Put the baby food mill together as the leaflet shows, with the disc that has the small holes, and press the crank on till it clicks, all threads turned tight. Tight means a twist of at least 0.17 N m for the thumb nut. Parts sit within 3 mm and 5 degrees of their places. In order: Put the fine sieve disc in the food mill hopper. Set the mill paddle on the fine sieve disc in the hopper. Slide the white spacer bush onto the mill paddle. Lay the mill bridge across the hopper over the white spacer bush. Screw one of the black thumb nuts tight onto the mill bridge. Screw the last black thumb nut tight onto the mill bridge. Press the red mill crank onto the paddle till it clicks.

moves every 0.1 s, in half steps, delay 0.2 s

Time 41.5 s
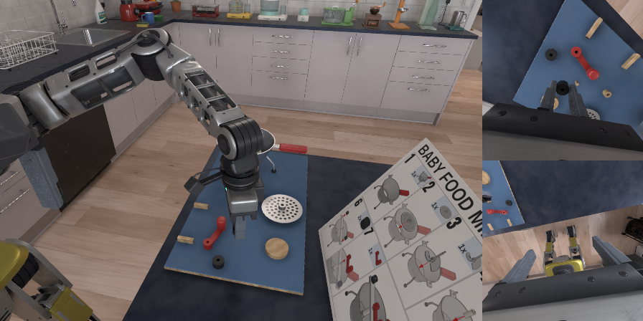C534 R446556296500600500483500402110e409515236 L499615359500600500475500597024e454542412

L500462568500408500500
L500464566502408499500e471502543
L500464568502408501500
L501464570501408502500
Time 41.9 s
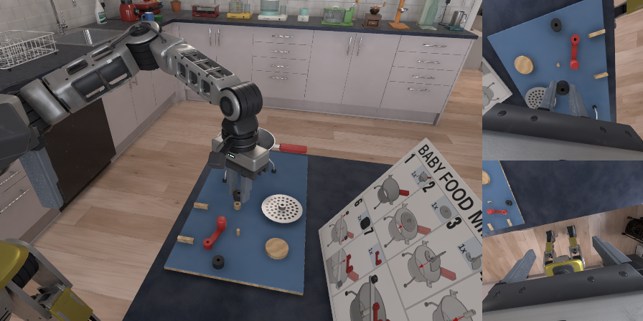C534 R446556296500600500483500402110e409515236 L499606373500600499424500565024e447540423

L500464575500408500500e469506538
L500462581500410500500e469512538
L500464583500416500500e469506531
L501474572502436499500
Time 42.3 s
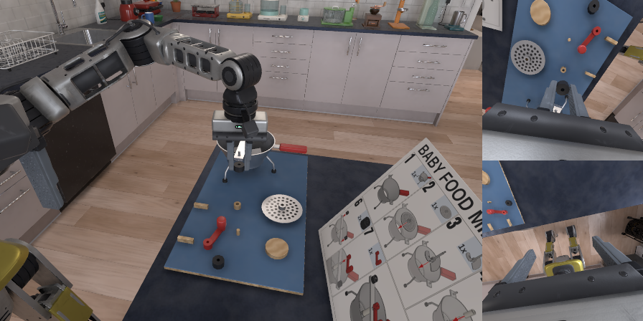C534 R446556296500600500483500402110e409515236 L499597390500600500400500492024e440542432

L501488556502458501500
L501496533501478502500
L500498516500490500500
hold
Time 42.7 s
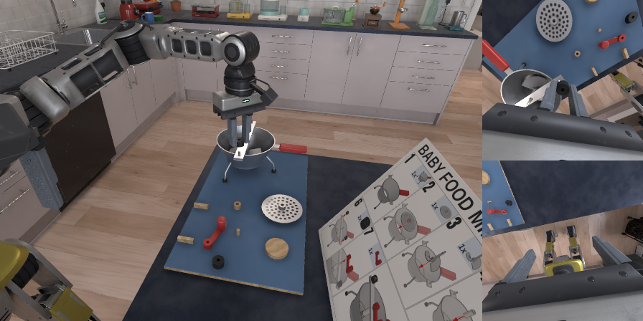C534 R446556296500600500483500402110e409515236 L499592405500600500415500448024e434543437

hold
hold
hold
hold
L500522500
